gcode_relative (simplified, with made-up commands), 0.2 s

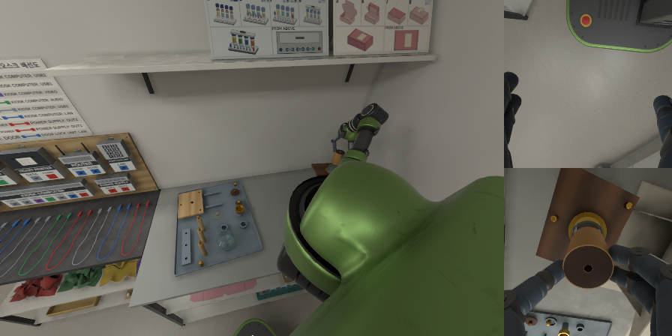R 244 -897 1108, 0 -1 -100, -97 24 0, 38, tips 0 -28 145, 12 28 146, -12 26 146. L 73 219 742, 13 0 -99, -99 0 -13, 126, tips 0 75 145, 12 -74 147, -12 -74 147. Base. Head -47 41. Camera 88 -65 1616, 52 -55 -65, -73 -68 0

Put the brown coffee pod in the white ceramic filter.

T1 G91 G1 X0.2 Y0.1 Z-3.8 A0.0 B0.0 C0.0 S22.4
